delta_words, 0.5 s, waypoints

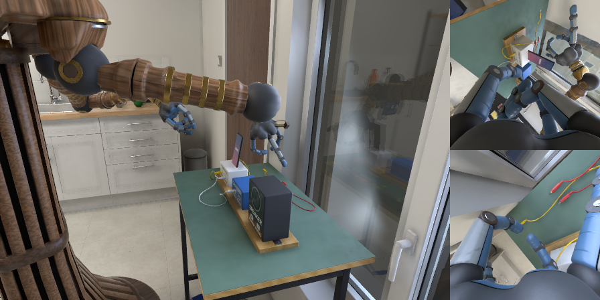R 204 441 1229, 29 93 25, -90 35 -27, 17, tips 0 -18 163, 146 0 157, 0 18 162, -146 0 157. L -158 339 1259, 73 60 -32, 57 -27 78, 0, tips 0 -33 117, 23 0 179, 0 6 155, -22 0 179. Base. Camera 1369, 0 33 94, 100 0 0

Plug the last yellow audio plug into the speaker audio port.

R left 32 down 56 away 50 tipnear 1 cw 1 tipright 4 open 1t500500500i499500500m500500501r499500500 L tipaway 0 open 1t500499502m500510492r500500500 B500500499
